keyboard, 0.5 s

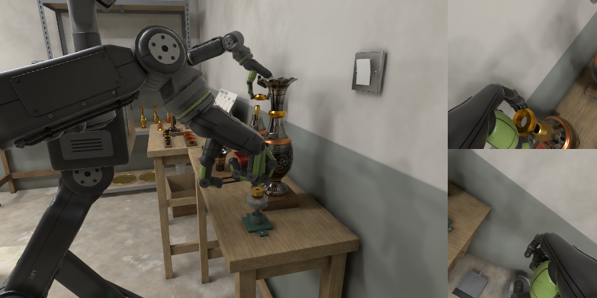R 17 189 397, 0 100 0, 100 0 7, 26, tips 17 18 106, 16 76 108, 6 44 74, -10 40 66, -21 39 59. L 135 122 1066, -1 100 0, -99 -1 12, 43, tips 15 -18 124, 23 -74 126, 7 -76 125, -10 -42 56, -22 -42 51. Base. Camera 429, -1 30 96, 100 2 0

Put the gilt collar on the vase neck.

R> x1 L> a5 f3 s2 x15
